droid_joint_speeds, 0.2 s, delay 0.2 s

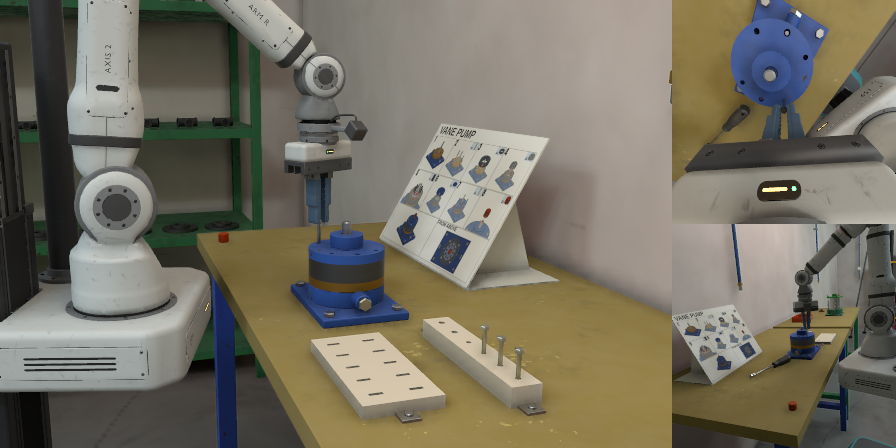R joints -15 -3 135 0 49 -120, 364 85 146, -1 0 -100, -70 -71 0, 9. Torso joints 435. Base. Camera 352 -1056 368, 3 98 -20, 100 -3 0

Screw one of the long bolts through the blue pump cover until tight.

[0.00, 0.10, 0.08, 0.00, -0.18, 0.00, 1.00, 0.000, 0.000, 0.000, 0.00]
